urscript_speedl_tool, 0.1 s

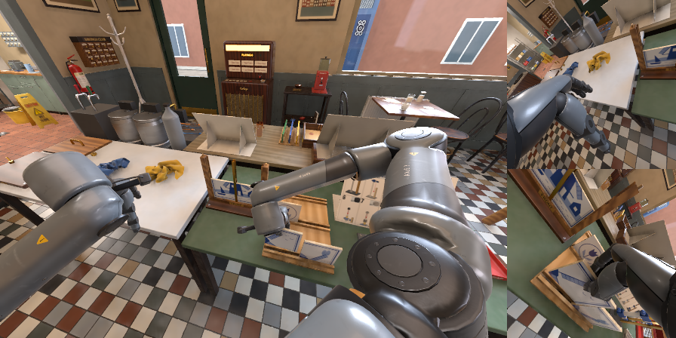R 95 552 352, 30 95 -7, 15 2 99, 2, tips 17 36 123, 24 55 124, 6 52 124, -13 50 121. L -321 365 291, 0 100 0, 53 0 -85, 96, tips 17 13 122, 29 -106 123, 6 -107 125, -18 -107 121. Base. Head -32 38. Camera 726, 0 61 79, 100 0 0

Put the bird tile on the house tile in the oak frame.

speedl(in_tool([-0.002, 0.019, -0.064, 0.00, 0.00, 0.00]), a=5) # right
rq_move(255) # right
set_thumb([0.000, 0.000, 0.000]) # right
set_index([0.000, 0.000, 0.000]) # right
set_middle([0.000, 0.000, 0.000]) # right
set_ring([0.000, 0.000, 0.000]) # right
speedl(in_tool([0.000, 0.000, 0.000, 0.00, 0.00, 0.00]), a=5) # left
rq_move(0) # left
set_thumb([0.000, 0.000, 0.000]) # left
set_index([0.000, 0.000, 0.000]) # left
set_middle([0.000, 0.000, 0.000]) # left
set_ring([0.000, 0.000, 0.000]) # left
set_base([0.000, 0.000, 0.00])
set_head([0.00, 0.00])
